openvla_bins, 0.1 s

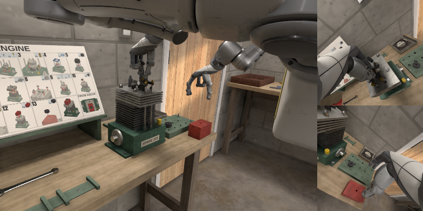R 182 -51 951, -6 96 29, -73 -24 64, 83, tips 10 1 134, 26 101 136, 7 100 135, -11 44 71. L -58 -112 784, -6 95 30, 71 25 -66, 2, tips 16 -37 135, 17 -64 136, 7 -47 80, -11 -43 71. Base. Camera 422, 6 -95 -29

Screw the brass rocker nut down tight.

128 128 128 128 128 128 204 128 128 128 128 128 128 128 128 128 128 128 128 128 128 129 127 133 130 1 129 124 127 128 131 127 128 128 126 128 128 126 128 128 128
